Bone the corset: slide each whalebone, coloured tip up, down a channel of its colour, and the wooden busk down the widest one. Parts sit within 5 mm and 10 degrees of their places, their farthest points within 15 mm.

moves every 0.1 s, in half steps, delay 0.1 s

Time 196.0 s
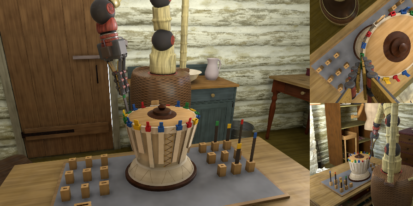C518 R471550442520598496590480460002e491417520

R514560502
R512546502
R508530503
R505518505
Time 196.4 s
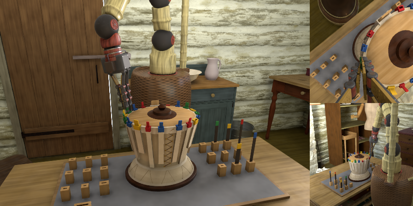C518 R473561441519598496590481461002e490422515

R503510505
R503506505
R503508505
hold
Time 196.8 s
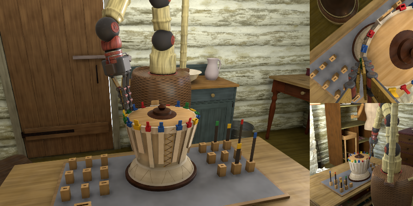C518 R474563441520598496590480460002e489423514

R504510503
hold
hold
R503506505500500500511
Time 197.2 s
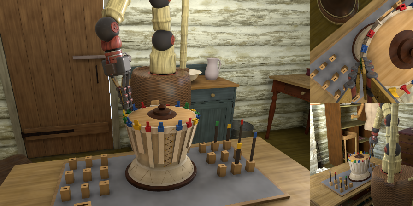C518 R474563441520598496590480461002e489423513

R503502505
hold
hold
hold
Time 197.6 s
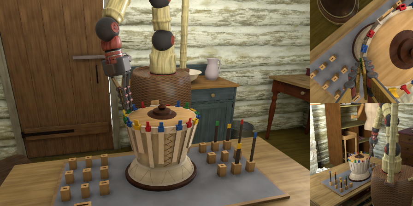C518 R474563441520598496590480460005e489423513

R499492504500500500513
R497478506
R495466505
R493456505
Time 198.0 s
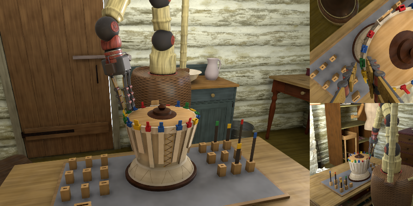C518 R473561441520598496590480460022e490422514

R497456506500502502500
R517468509502506502500
R542486517504510503500
R573496525504518503500
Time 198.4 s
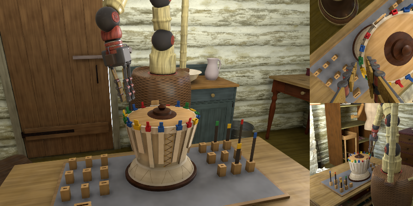C518 R475555443519598496589482458022e492418518

R596496531506524503500
R609496538506526503500
R609496539505526505500
R609496539505526505500
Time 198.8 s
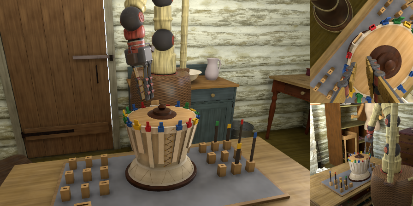C518 R495555448515599497581486443022e501414524

R609496538506526503500
R609496538504526503500
R609498538504526503500
R609498538504528503500
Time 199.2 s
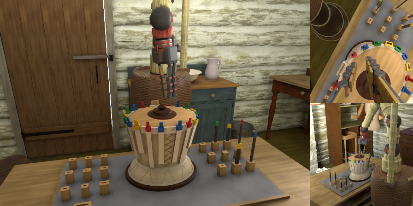C518 R517554456510599497569491428022e511411530

R609498538504528503500
R609508538504528503500
R607520537504528503500
R600540534506528503500
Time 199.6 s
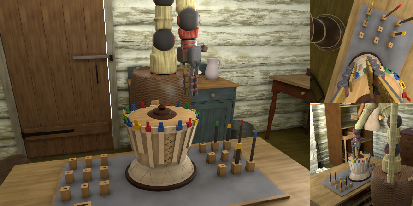C518 R540556463506600498553495416022e520410534

R594554531504528503500
R588564530504526503500
R586566529502526502500
R580566528502526502500
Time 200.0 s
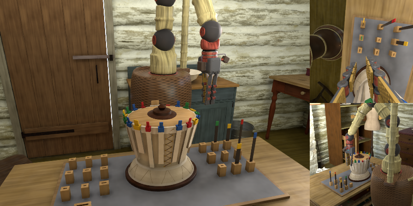C518 R560568469502600500536499407022e531414528

R570564527502524502500
R544552516500514500500
R519538507500506500500
R502520502500502498500
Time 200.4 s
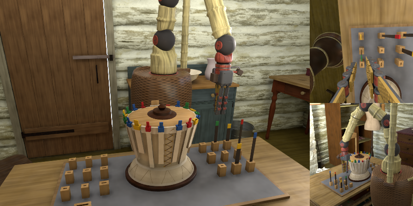C518 R573580473499600500523500403022e543422521

hold
hold
hold
hold
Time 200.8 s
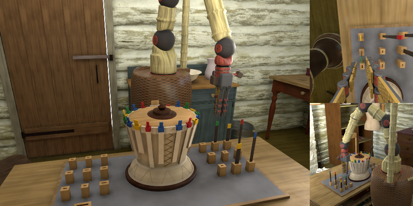C518 R573582473500600500522500403022e544423520

hold
R496498499
R494496497
hold
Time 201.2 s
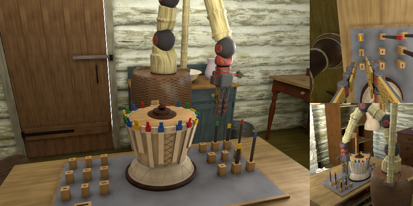C518 R573582473500600500523500403022e544424520

hold
R498498502
hold
R498502502500500500491
R498508502
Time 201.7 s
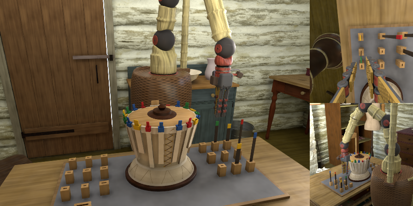C518 R573582473500600500523500403022e544424519

R498520502
R498532502498500500500
R497538504
R497532504
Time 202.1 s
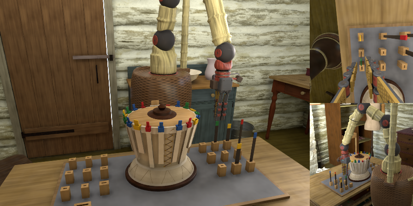C518 R573589473500600500523500403013e547428516

R498520502500502500487
R496508501
R496500501
R496498501
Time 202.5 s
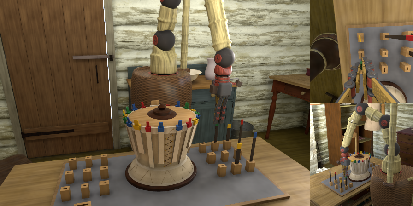C518 R573592473500600500522500402002e548430514

hold
hold
hold
R498496502
